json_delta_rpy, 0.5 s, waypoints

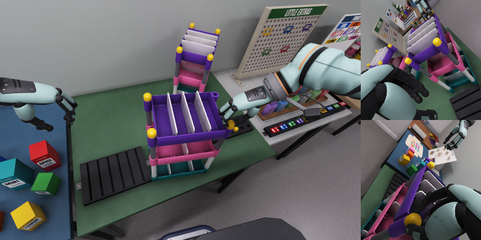R 379 -54 1094, 3 5 -100, 17 98 6, 11, tips 16 29 103, 21 56 104, 2 49 100. L 401 337 1139, 0 0 -100, -42 91 0, 21, tips 13 -22 104, 18 -56 105, 3 -56 105. Base. Camera 154 175 1437, 58 -22 -79, -22 -97 11

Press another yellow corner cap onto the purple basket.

{"right": {"position": {"x": 0.2, "y": 1.5, "z": 3.1}, "rotation": {"roll": -0.4, "pitch": 0.4, "yaw": 0.0}, "grip": 0.18, "thumb": {"thumb_x": 0.0, "thumb_y": -2.6, "thumb_z": 0.2}, "index": {"index_x": -0.4, "index_y": 1.2, "index_z": 0.1}, "middle": {"middle_x": -0.2, "middle_y": 1.9, "middle_z": 0.5}}, "left": {"position": {"x": 1.6, "y": 0.6, "z": -0.5}, "rotation": {"roll": -0.1, "pitch": 0.0, "yaw": 0.0}, "thumb": {"thumb_x": -0.2, "thumb_y": 0.2, "thumb_z": 0.0}, "index": {"index_x": 0.0, "index_y": -0.2, "index_z": 0.0}, "middle": {"middle_x": 0.0, "middle_y": -0.2, "middle_z": 0.1}}, "base": {"forward": -0.1, "left": 0.1, "turn_left": 0.0}}
